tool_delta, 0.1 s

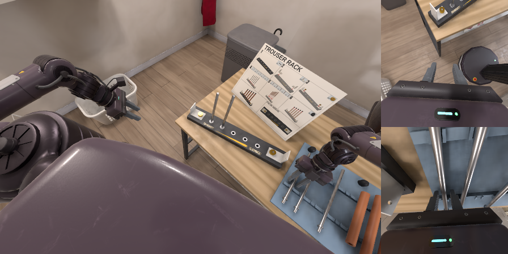R 454 669 109, -29 91 -31, 73 0 -68, 28. L -228 508 358, 48 87 12, 24 -1 -97, 41. Base. Head 31 60. Camera 698, 0 87 50, 100 0 0

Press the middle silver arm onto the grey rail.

R501500501500500500500 L500500500 B500500500 E500500
